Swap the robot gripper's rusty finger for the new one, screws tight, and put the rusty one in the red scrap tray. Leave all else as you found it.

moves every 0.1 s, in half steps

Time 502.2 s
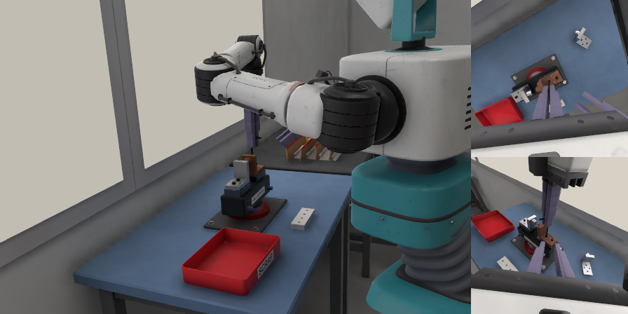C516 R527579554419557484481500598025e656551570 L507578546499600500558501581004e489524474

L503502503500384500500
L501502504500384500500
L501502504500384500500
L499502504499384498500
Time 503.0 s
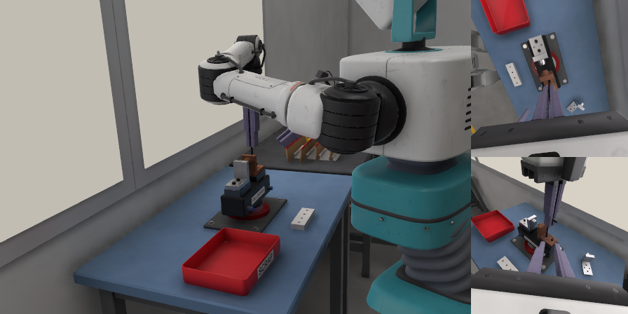C516 R527579554419557484481500598025e656551570 L507578548500600500413500549004e490524476

L500488500498484501500
L502486499500546500500
L503494497500594500500
L503500495500614500500
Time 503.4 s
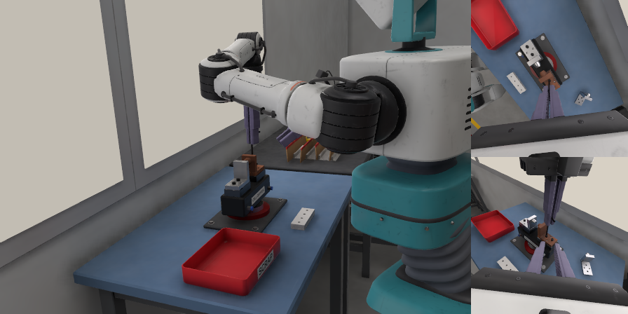C516 R527579553419557484481500598025e656551570 L507576547499600499432500574004e491523476

L503500495500616500500
L501500496500616500500
L501500496500616500500
L499500496500616500500
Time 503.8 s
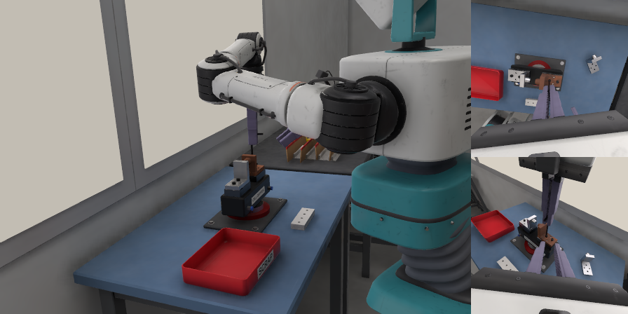C516 R527579553419557484481500598025e656551570 L508576546499600500524500597004e490524475

L499500496500618500500
L497500497500618500500
L497500497500616500500
L494500500499616498500
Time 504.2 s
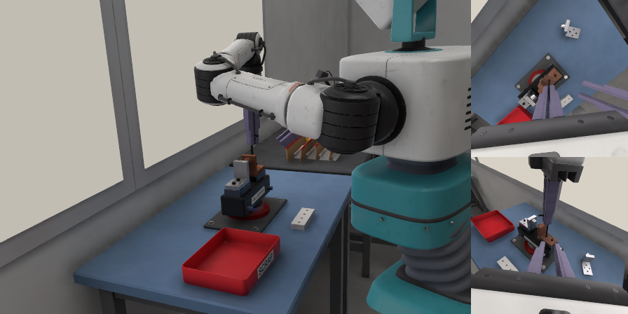C516 R527579553419557484481500598025e656551570 L507576545499600500590501543004e489524474

L493500504499618498500
L496500508500618500500
L496500508501618502500
L498500507500618500500
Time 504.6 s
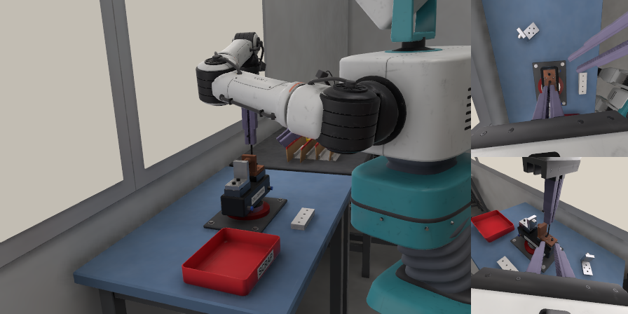C516 R527579554419557484481500598025e656551570 L506576547500600500590500457004e489524475

L500500506500616500500
L501500504500616500500
L501500502500618500500
L500500500500618500500
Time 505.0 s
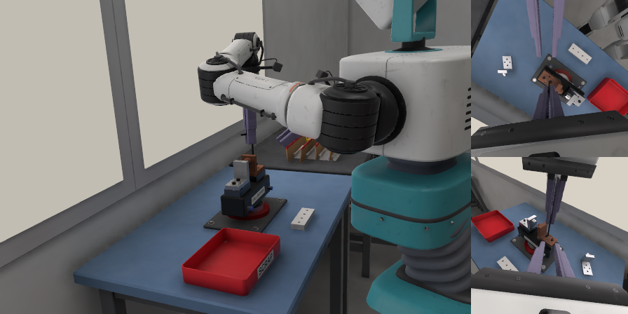C516 R527579553419557484481500598025e656551570 L506576548500600500524500403004e490525476

L500500500498618501500
L500500500498618501500
L500500500498616501500
L498500501500616500500
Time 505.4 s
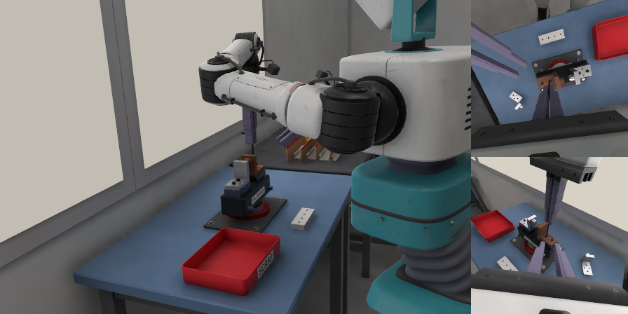C516 R527579554419557484481500598025e656551570 L506576548499600499440499420004e491525476

L498500501499610498500
L500504500500568500500
L502508499500524500500
L499510498
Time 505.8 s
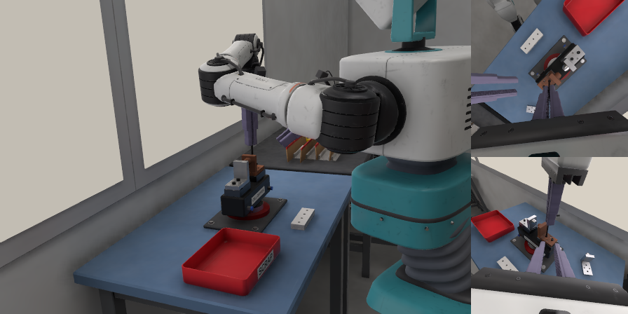C516 R527579553419557484481500598025e656551570 L506577548500600499413499451004e491525476

L500508500
L500506500
hold
hold
L499502498500452500500
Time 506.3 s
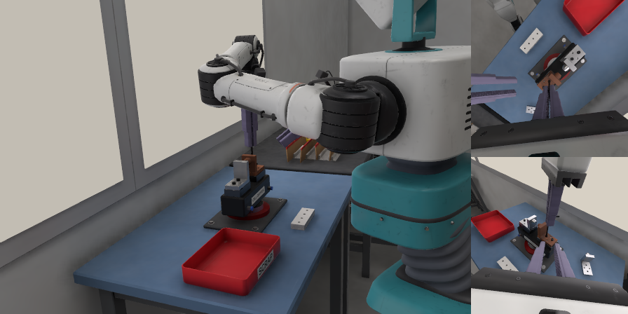C516 R527579553419557484481500598025e656551570 L506578548500600499413499451004e490526476

L497502497500402500500
L497502497500384500500
L498502494500382500500
L498502494500382500500
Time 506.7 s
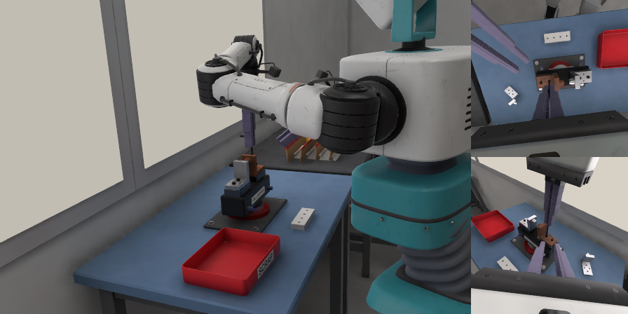C516 R527579553419557484481500598025e656551570 L505578547500600500474500403004e489525475

L500502494500382500500
L501502496500382500500
L503502495500382500500
L503502495500380500500
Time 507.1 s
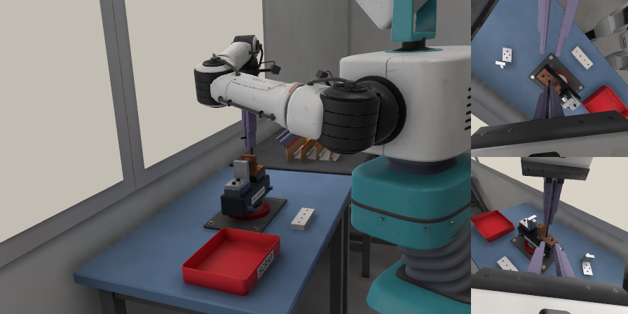C516 R527579553419557484481500598025e656551570 L505578546500600500558500419004e488525474

L503502497500382500500
L503502497499382498500
L506502498500382500500e501508502
L506502498500382500500
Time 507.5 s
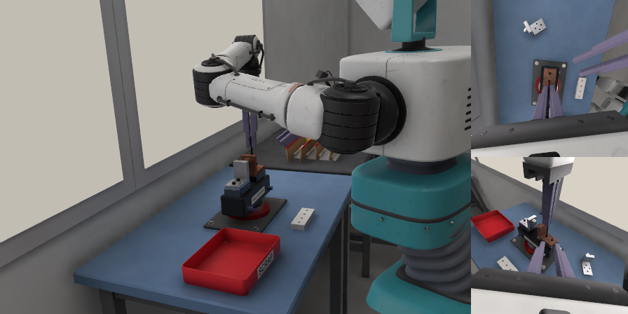C516 R527579553419557484481500598025e656551570 L506578545500600500600500494004e488526474

L504502501500382500500
L504502501499382498500
L505502503498382501500
L503502503498384501500
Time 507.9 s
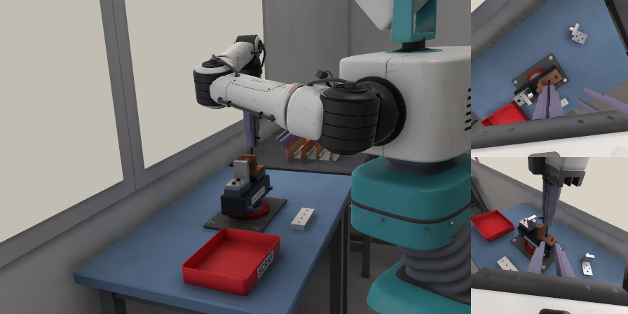C516 R527579553419557484481500598025e656551570 L507578546499600500568500574004e488525474

L503502503500384500500
L501502504500382500500
L501502504500382500500
L499502504500382500500
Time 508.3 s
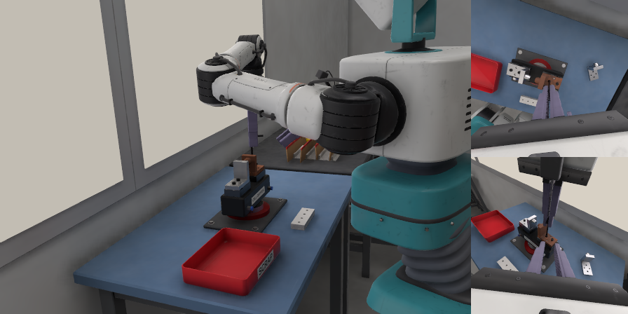C516 R527579553419557484481500598025e656551570 L508578547499600500486500599004e490525475

L499502504500384500500
L497502503500384500500
L497500503500390500500
L498494501499430498500
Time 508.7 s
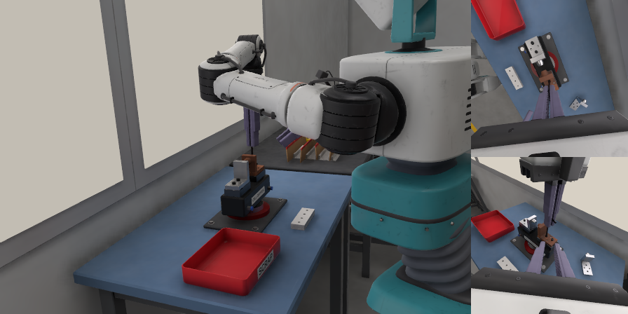C516 R527579553419557484481500598025e656551570 L507578547499600500416499554004e490524476

L500488500500484500500
L501486497500546500500
L503494497500594500500
L503500497500614500500
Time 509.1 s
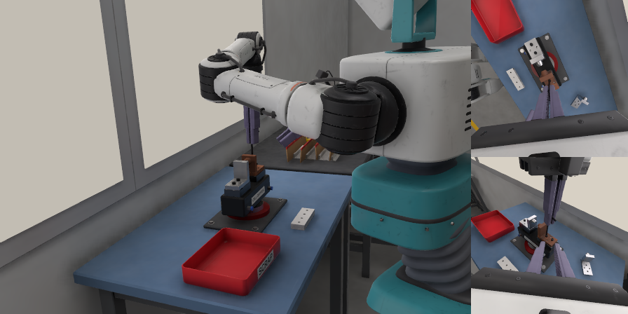C516 R527579553419557484481500598025e656551570 L507576547499600500432500573004e491523476

L501502497500616500500
L501500496500616500500
L501500496500616500500
L501500496500618500500
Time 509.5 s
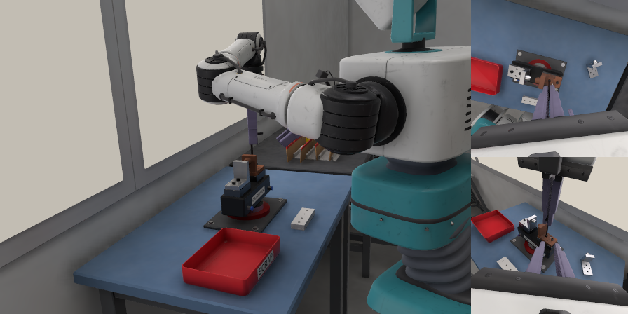C516 R527579553419557484481500598025e656551570 L508576546499600500502500600004e489524475

L499500496500618500500
L497498497500616500500
L495500497500616500500
L494500500500618500500
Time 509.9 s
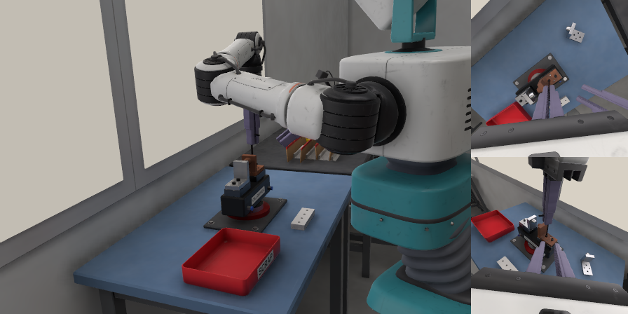C516 R527579553419557484481500598025e656551570 L507576545500600500585500553004e489524474

L493500504500618500500
L496500508500618500500
L498500507500618500500
L498500507500616500500
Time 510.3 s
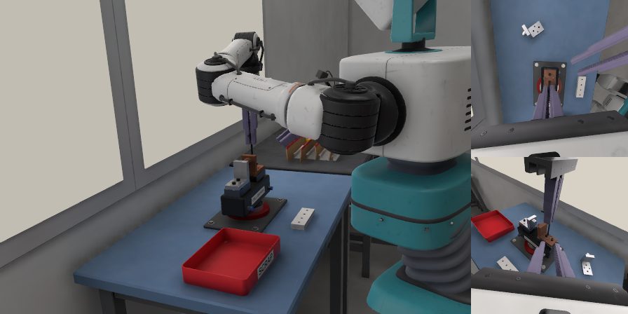C516 R527579554419557484481500598025e656551570 L506576547500600500594500467004e489525475

L498500507500616500500
L499500504500618500500
L501500502500618500500
L500500500500618500500
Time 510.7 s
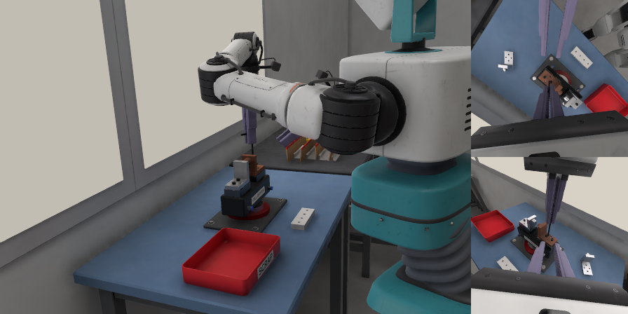C516 R527579554419557484481500598025e656551570 L506576548500600500535500406004e490525476

L499500498498618501500
L500500500498616501500
L500500500500616500500
L500500500500618500500
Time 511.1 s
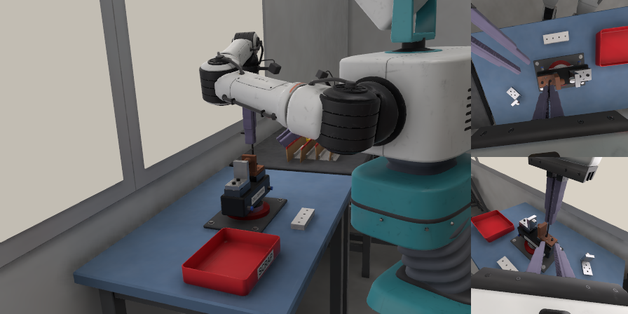C516 R527579554419557484481500598025e656551570 L506576548500600499450499414004e491525476

L500500500500610500500
L500504500500568500500
L500508500500524500500
L499510498
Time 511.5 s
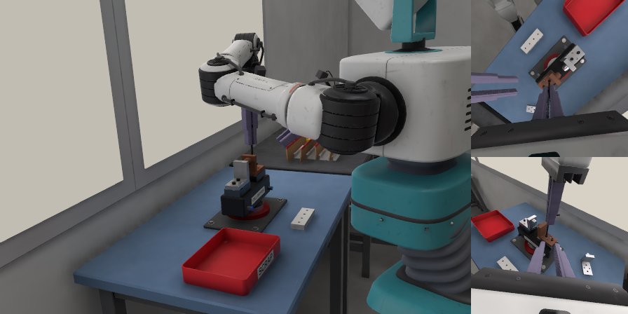C516 R527579553419557484481500598025e656551570 L506577548500600499413499451004e491525476

L500508500
L500506500
hold
hold
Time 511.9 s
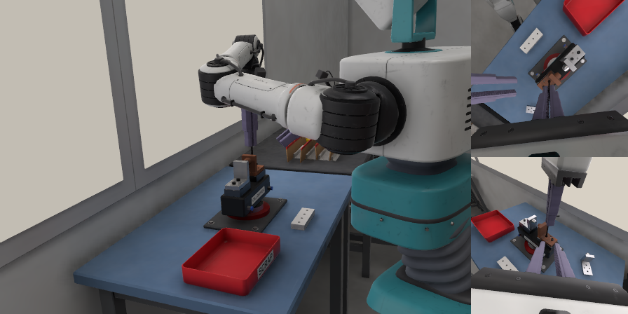C516 R527579553419557484481500598025e656551570 L506578548499600499413499451004e490526476

L499502498500452500500
L497502497500402500500
L497502497500384500500
L498502494500382500500
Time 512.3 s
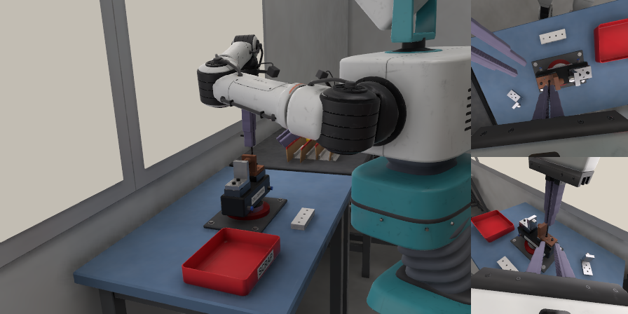C516 R527579553419557484481500598025e656551570 L505578547500600499463499407004e490526476

L498502494500382500500
L500502494500382500500
L501502496500382500500
L503502495500382500500
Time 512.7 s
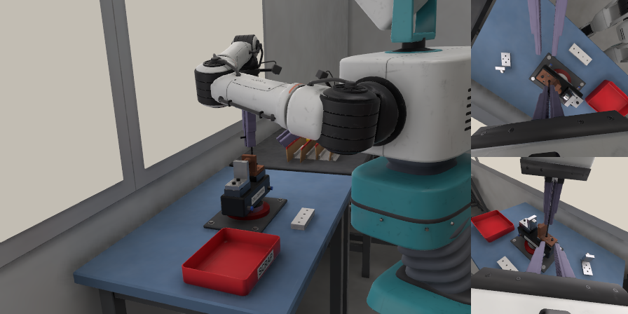C516 R527579553419557484481500598025e656551570 L505578546500600500549500413004e489525474

L503502495500382500500
L503502497500382500500
L503502497500382500500e497510499
L506502498500384500500
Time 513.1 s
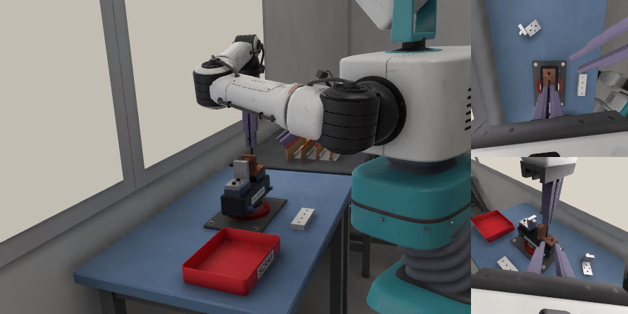C516 R527579553419557484481500598025e656551570 L506578545499600500599501483004e488526474

L504502499500384500500
L504502501500382500500
L504502501500382500500
L505502503500382500500
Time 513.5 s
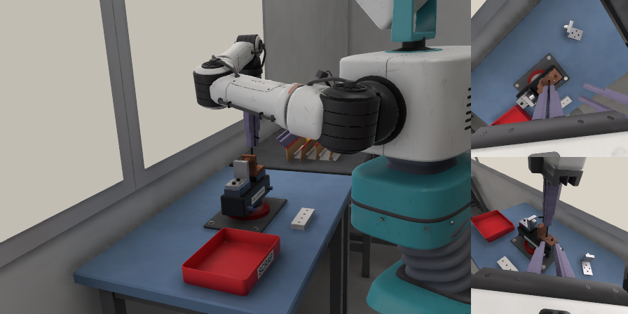C516 R527579553419557484481500598025e656551570 L507578546499600501575500566004e488526474

L503502503500382500500
L503502503497384499500
L501502504499384498500
L501502504500382500500
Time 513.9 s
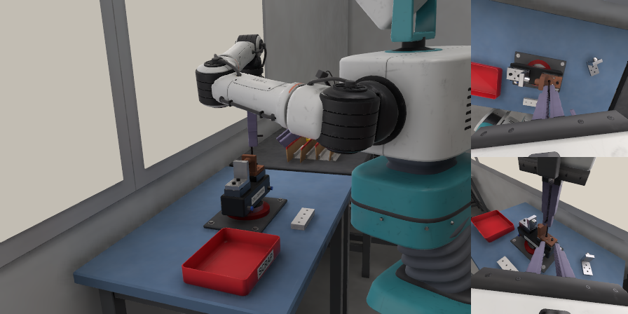C516 R527579554419557484481500598025e656551570 L507578546499600500497500600004e489526475

L499502504500382500500
L499502504498382501500
L497502503498382501500
L497500503500392500500
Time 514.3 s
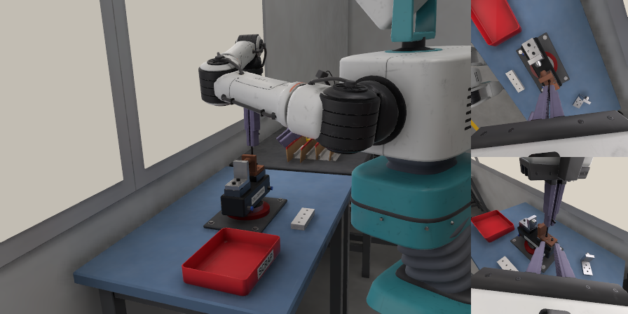C516 R527579554419557484481500598025e656551570 L507578547499600499421499561004e491525476

L498494501500432500500
L500488500500484500500
L501488497500544500500
L503494497500592500500
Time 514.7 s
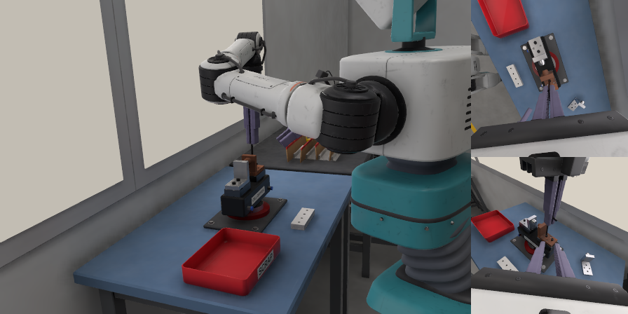C516 R527579553419557484481500598025e656551570 L507576547499600499424500565004e491524476

L503498497500614500500
L501500497500618500500
L501500496500618500500
L501500496500616500500
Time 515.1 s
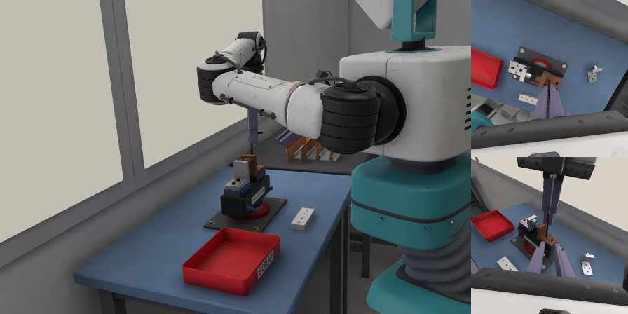C516 R527579553419557484481500598025e656551570 L508576546499600500502500600004e490524475

L501500496500616500500
L499500496500618500500
L496500495500618500500
L495500497498616501500
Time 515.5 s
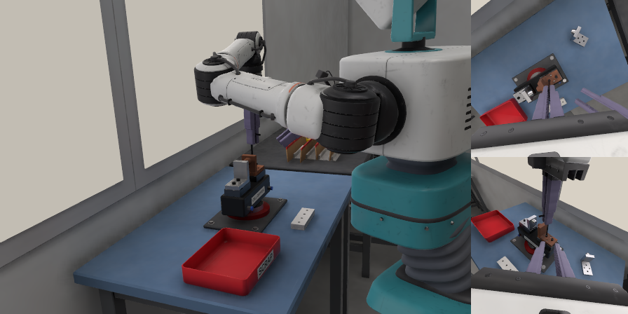C516 R527579553419557484481500598025e656551570 L507576545499600500579500562004e489524474

L494500502498616501500
L495500504499618498500
L496500506499618498500
L496500508500616500500
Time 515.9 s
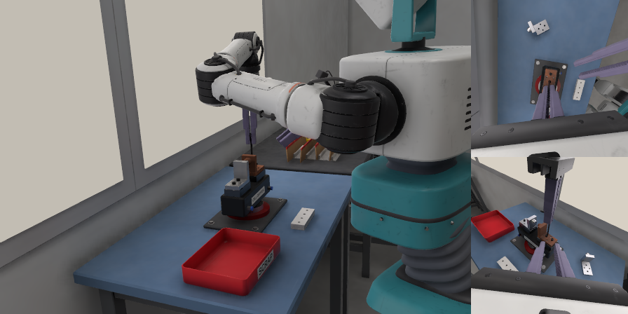C516 R527579553419557484481500598025e656551570 L506576546500600500598500479004e489525475

L498500507500618500500
L500500506500618500500
L499500504500618500500
L501500502500618500500
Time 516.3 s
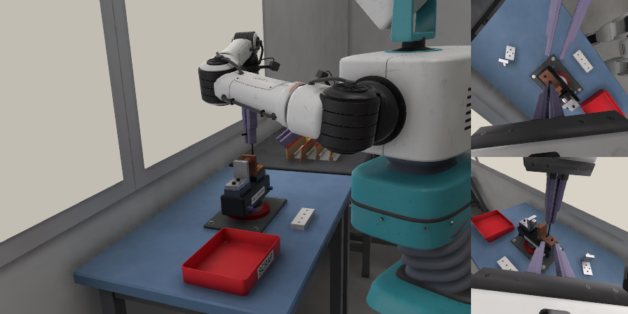C516 R527579554419557484481500598025e656551570 L506576548500600499545500411004e491525476

L500500500500616500500
L500500500500616500500
L500500500500618500500
L500500500498618501500
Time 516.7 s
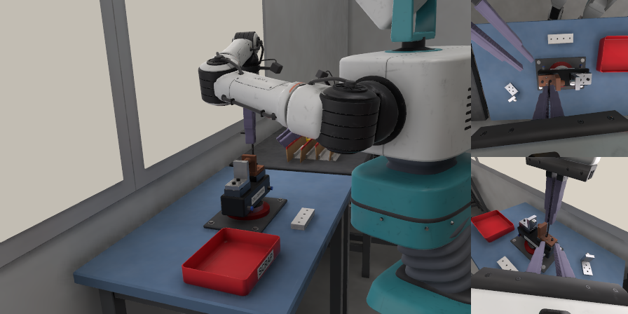C516 R527579553419557484481500598025e656551570 L506576548500600500459499409004e491525476

L499500498498618501500
L500500500500608500500
L498504501500568500500
L500508500
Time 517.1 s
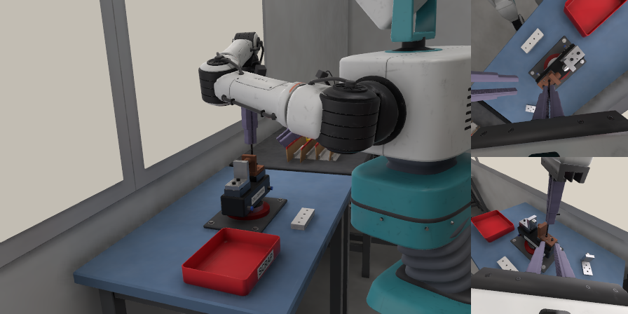C516 R527579553419557484481500598025e656551570 L506577548499600499413499450004e491525476

L500510500500504500500
L500508500
hold
L500502500
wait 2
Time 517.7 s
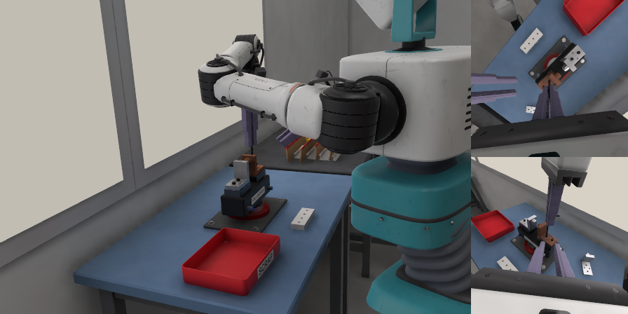C516 R527579553419557484481500598025e656551570 L506578548499600499413499451004e490526476

L497502499500452500500
L497502497500402500500
L497502497500384500500
L498502494500382500500
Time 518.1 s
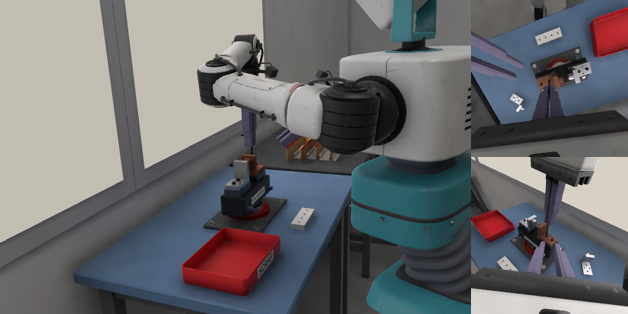C516 R527579553419557484481500598025e656551570 L505578547499600499454499411004e490525476

L498502494500382500500
L500502494500382500500
L501502496500382500500
L503502495500382500500
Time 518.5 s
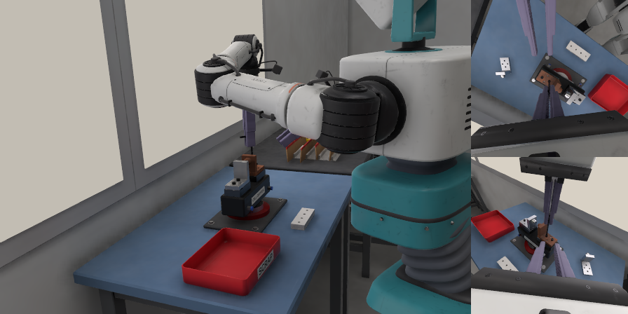C516 R527579553419557484481500598025e656551570 L505578546500600500540500408004e489525475

L503502495500382500500e498506501
L503502497500384500500
L503502497500384500500
L506502498500382500500
